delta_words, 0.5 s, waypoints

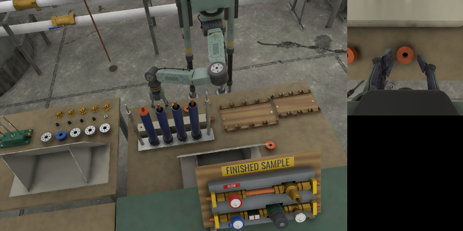R -250 1281 1022, 3 97 -24, -100 0 -9, 62. Base. Camera 2007, -11 79 60, 99 13 0

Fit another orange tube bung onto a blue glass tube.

R down 18 tipaway 0 B500500500
